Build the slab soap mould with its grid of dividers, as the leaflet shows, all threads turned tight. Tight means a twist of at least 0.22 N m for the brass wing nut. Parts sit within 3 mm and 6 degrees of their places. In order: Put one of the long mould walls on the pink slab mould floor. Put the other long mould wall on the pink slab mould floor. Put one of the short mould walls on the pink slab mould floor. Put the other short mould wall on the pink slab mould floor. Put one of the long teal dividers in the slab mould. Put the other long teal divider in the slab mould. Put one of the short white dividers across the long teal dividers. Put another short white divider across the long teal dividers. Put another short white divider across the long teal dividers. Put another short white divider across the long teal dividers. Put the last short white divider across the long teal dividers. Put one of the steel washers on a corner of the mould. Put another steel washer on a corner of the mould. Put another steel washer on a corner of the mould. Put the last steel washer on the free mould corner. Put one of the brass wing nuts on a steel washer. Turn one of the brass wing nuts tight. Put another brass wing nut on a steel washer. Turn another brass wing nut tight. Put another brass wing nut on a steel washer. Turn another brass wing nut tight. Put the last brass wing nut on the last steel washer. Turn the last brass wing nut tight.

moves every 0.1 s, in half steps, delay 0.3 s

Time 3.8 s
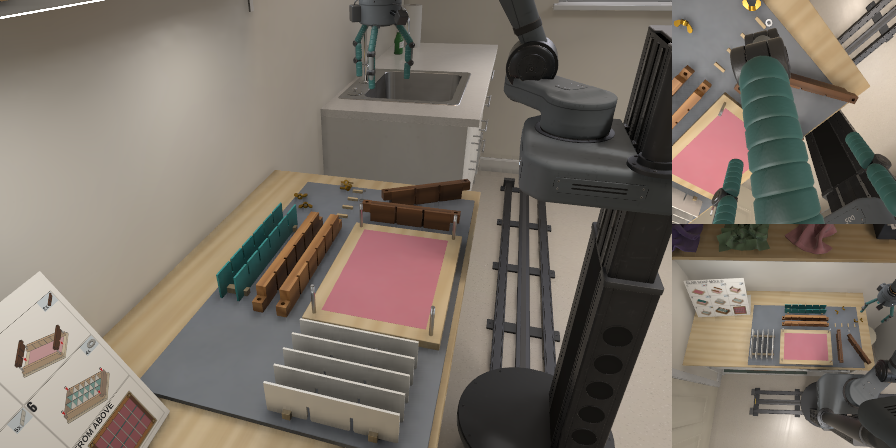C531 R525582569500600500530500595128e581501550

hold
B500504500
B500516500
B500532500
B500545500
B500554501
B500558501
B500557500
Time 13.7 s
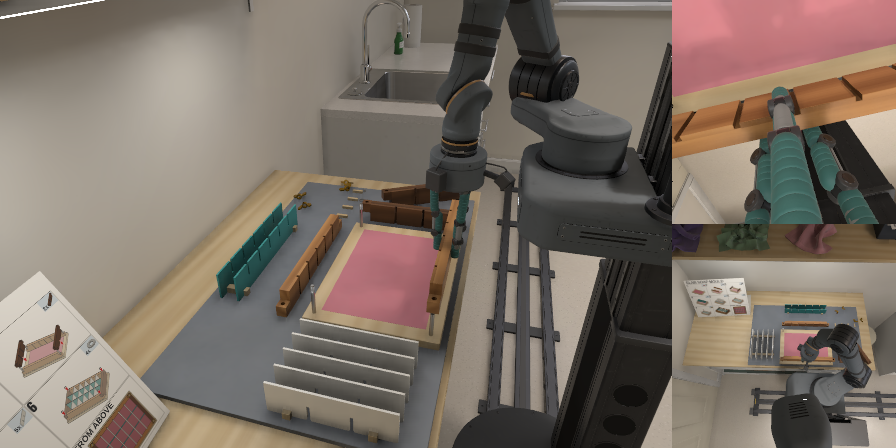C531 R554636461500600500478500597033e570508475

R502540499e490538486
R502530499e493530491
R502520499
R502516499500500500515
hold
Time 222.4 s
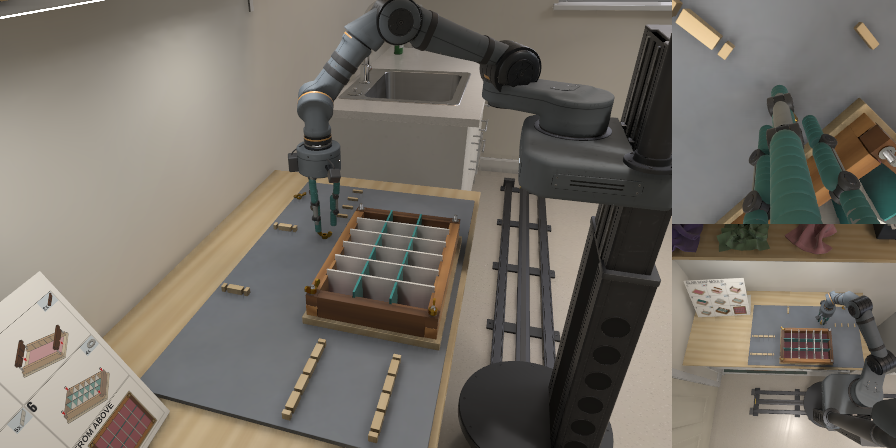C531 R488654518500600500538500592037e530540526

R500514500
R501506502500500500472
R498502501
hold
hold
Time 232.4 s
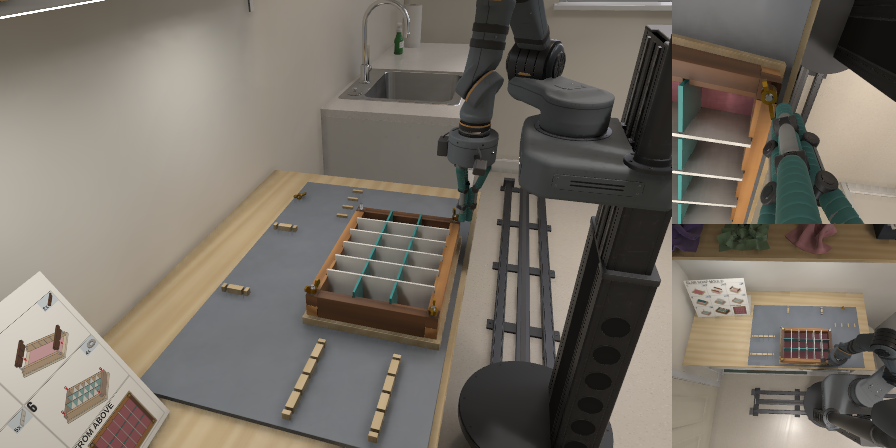C531 R568642499500600501573499568002e581512515

R485502544501486502500
R505500546500484500500
R523498543500480500500e516496527
R537500533502478499500e533496520
R547500518502474499500e535500507
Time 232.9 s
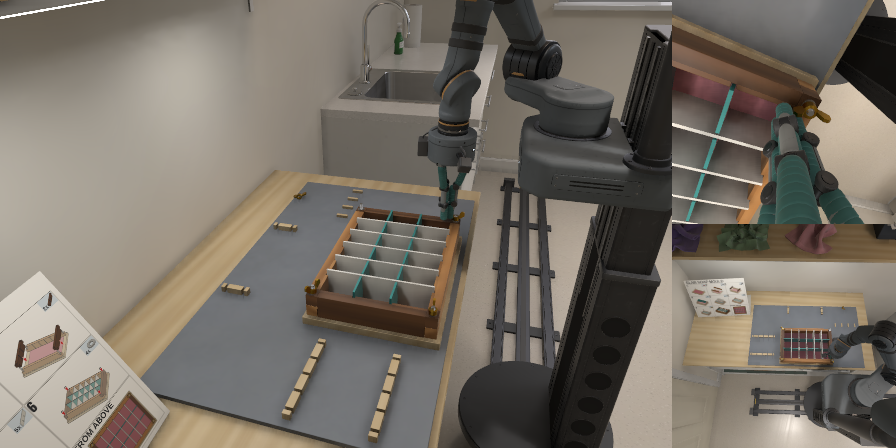C531 R560642506500600500562500578002e577512520

R547500497500472500500
R540500478499472498500
R529502465501472498500
R514502454499472498500
R495500454498474499500
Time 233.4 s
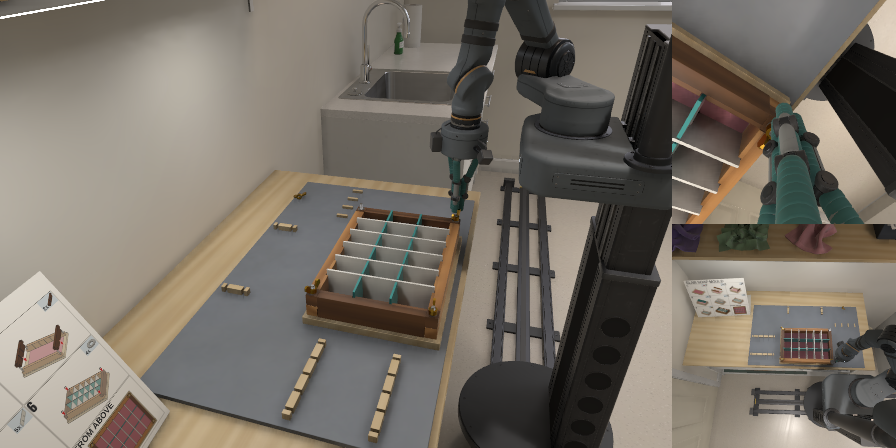C531 R569642511499600500545501589002e584511522

R480500458500472500500
R465500473500466500500
R452500485498460501500
R451500504498454501500
R456502521500448500500
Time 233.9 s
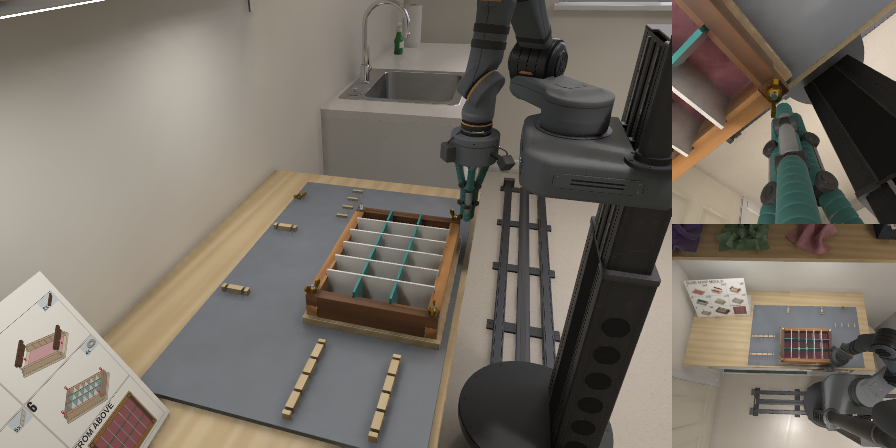C531 R571642500500600501517499599002e582512514

R473502537500444500500
R488500545501444502500e501500531
R507500546501448502500e518500532
R525500543500450500500e523500529
R537500529500448500500e528496519
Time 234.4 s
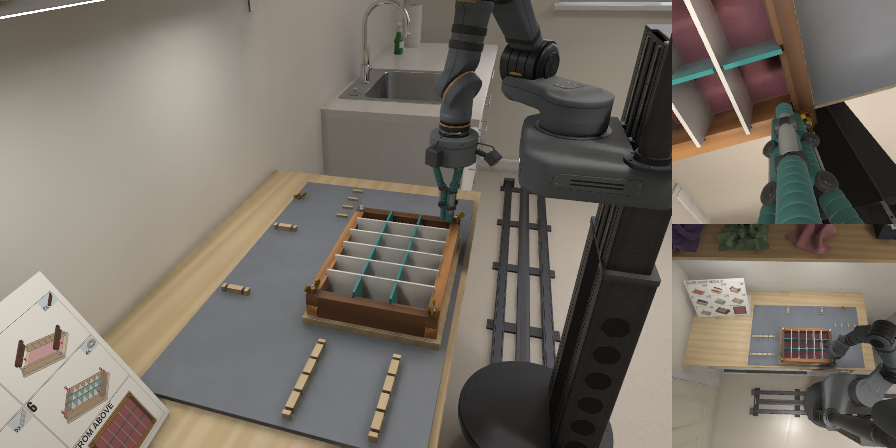C531 R560642504501600500471501596002e576512519

R546500514502446499500e533494505
R548500495502446499500e533496491
R541500476500446500500e530500481
R527500463499444498500e518502476
R510500455499444498500
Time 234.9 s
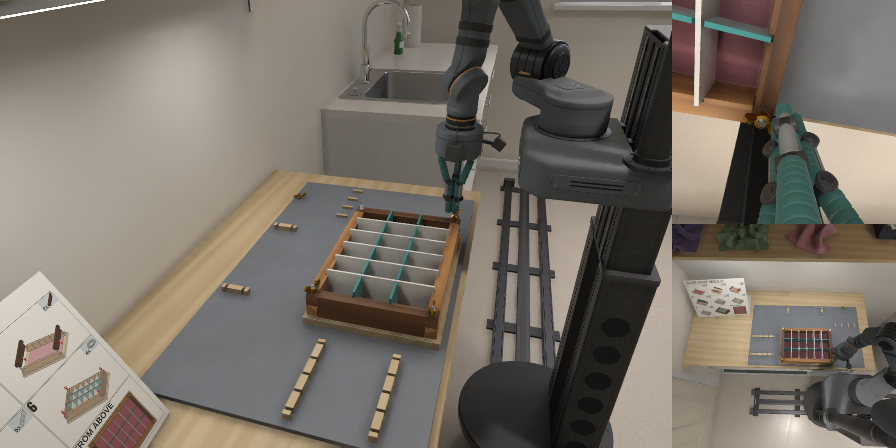C531 R568642512499600500429499571002e584512522

R491502453499444498500
R477500457499444498500
R482488472498446501500
R494478493498446501500
R497472503498444501500
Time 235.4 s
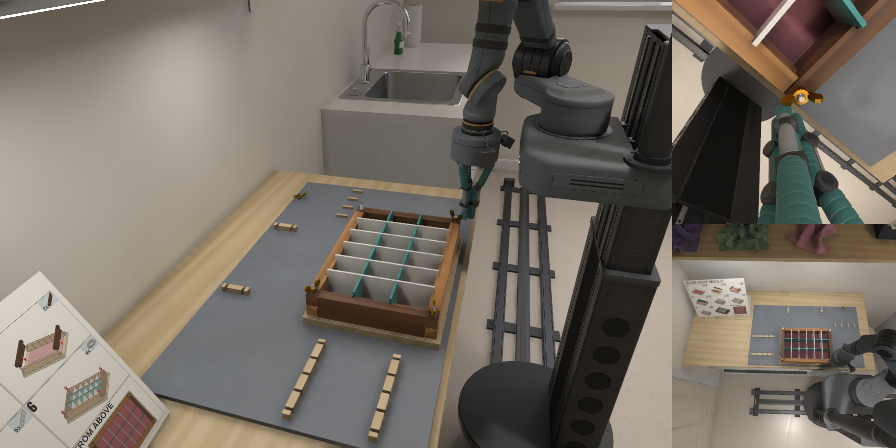C531 R572642502500600501403500525002e584512515

R496474509500444500535
R486484525502444499500e506488527
R479496537502448499500e502502530
R485500529500468500500
hold
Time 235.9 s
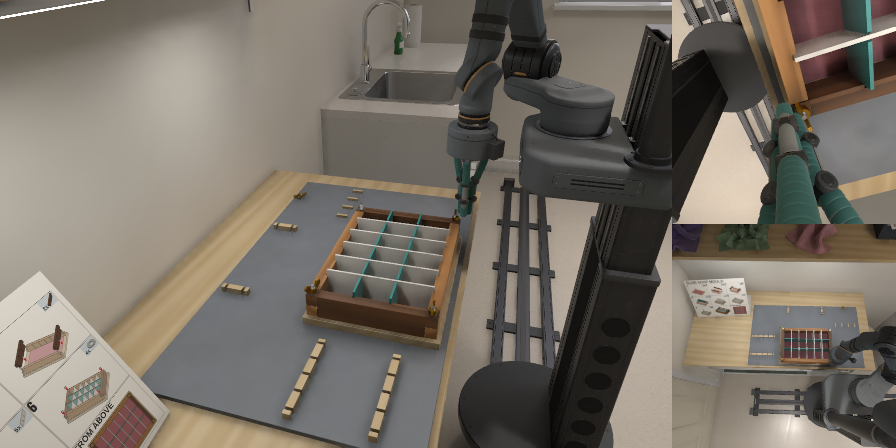C531 R569636501500600500403500474005e584508519

hold
hold
hold
hold
R501502502500472500500
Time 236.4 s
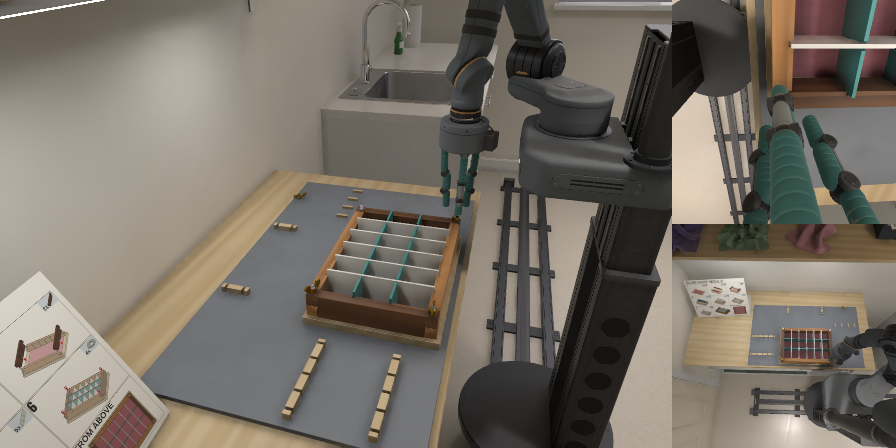C531 R567636505500600500410500456037e584508522

R502504499500444500500
R502504499500434500500e502500499
R502504499500440500500
R502514501500462500500
R500528500
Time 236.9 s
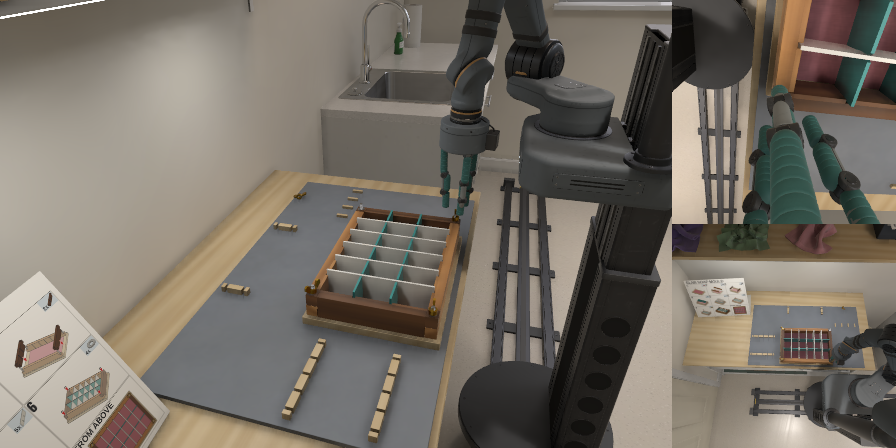C531 R567637505500600500425500434037e584508521

R498532499
R500526500
R502514501
R500504500500500500472
hold
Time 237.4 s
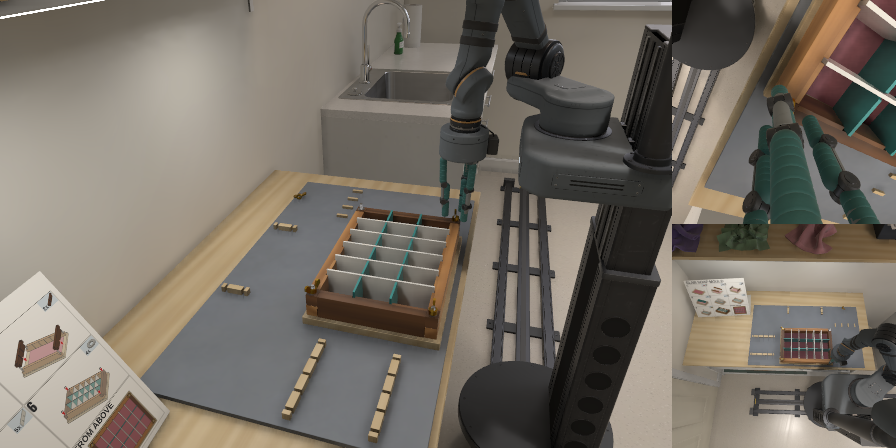C531 R567643505500600500442500419037e580513517

hold
hold
hold
hold
hold
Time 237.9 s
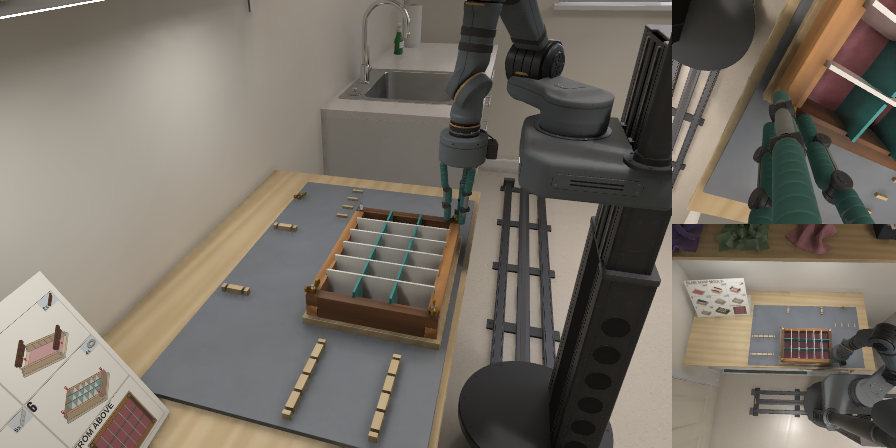C531 R567644505500600500442500419018e579513517

hold
R501500502500508500500
R500500500500548500500
R500500500500592500500
R500500500500614500500e517506510
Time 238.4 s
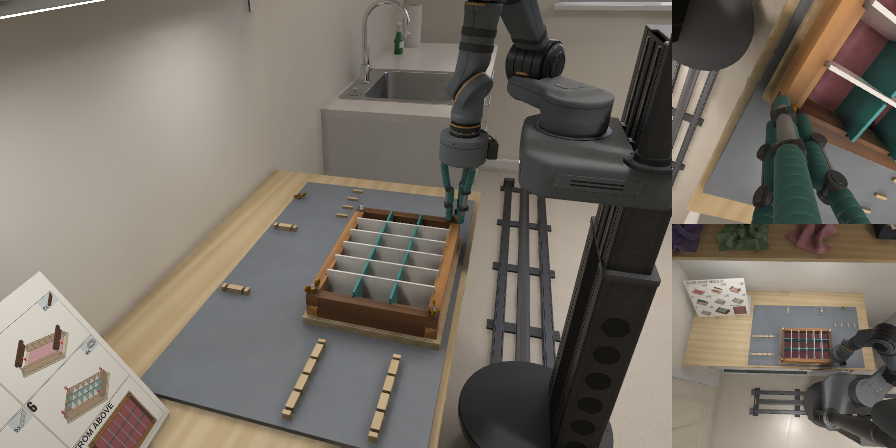C531 R567644505500600500442500419017e580513517

R500500500499616498500
R500500500499616498500
R500500500500616500500
R500500500500616500500e500502500
R500500500498616501500
